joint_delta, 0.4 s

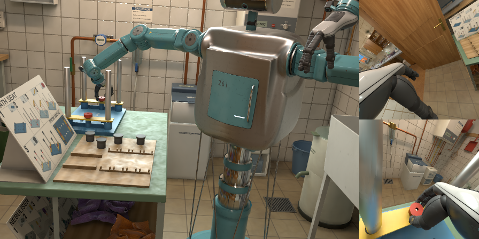R joints 26 91 -65 62 83 -81 169, 122 -772 83, -4 -33 -94, -99 11 0, 30, tips 15 24 124, 21 70 126, 4 69 124. L joints 88 76 -27 118 99 -107 27, 354 360 474, 1 0 -100, -97 26 -1, 96, tips 15 12 123, 21 -106 124, 4 -106 125. Torso joints 355. Base. Camera 1266 641 610, -75 -58 -33, -63 77 8

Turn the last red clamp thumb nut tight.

R470562464563518621225505t499498500i501502500m500503500
